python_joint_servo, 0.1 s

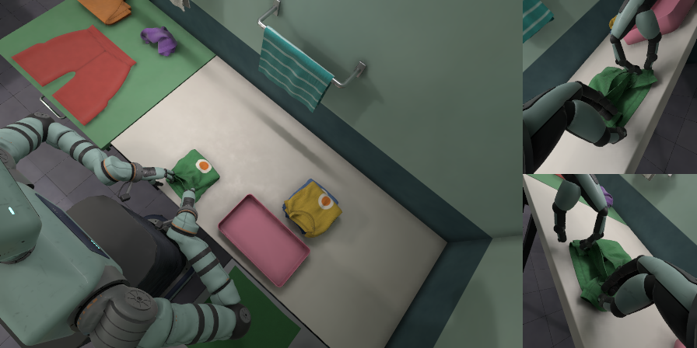R joints 29 47 -59 133 30 -71 73, 346 -62 29, 5 18 -98, 83 53 15, 6, tips 14 33 101, 18 50 103, 3 53 104. L joints 31 43 -64 134 26 -81 85, 338 45 30, 7 -18 -98, -88 45 -15, 22, tips 13 -22 104, 18 -57 105, 3 -57 105. Torso joints 225. Base. Camera 286 -330 1037, 29 13 -95, 65 -75 10
right.servo_j([0.506, 0.826, -1.032, 2.322, 0.528, -1.240, 1.273])
right.gripper.move(0.006)
right.move_thumb(0.014, 0.033, 0.101)
right.move_index(0.018, 0.050, 0.103)
right.move_middle(0.003, 0.053, 0.104)
left.servo_j([0.542, 0.754, -1.117, 2.333, 0.455, -1.408, 1.481])
left.gripper.move(0.022)
left.move_thumb(0.013, -0.022, 0.104)
left.move_index(0.018, -0.057, 0.105)
left.move_middle(0.003, -0.057, 0.105)
torso.move(0.225)
base.move(0.000, 0.000, 0.000)

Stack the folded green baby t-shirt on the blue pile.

right.servo_j([0.512, 0.828, -1.034, 2.323, 0.543, -1.249, 1.271])
right.gripper.move(0.022)
right.move_thumb(0.013, 0.022, 0.104)
right.move_index(0.018, 0.056, 0.106)
right.move_middle(0.003, 0.057, 0.105)
left.servo_j([0.543, 0.752, -1.118, 2.336, 0.466, -1.422, 1.481])
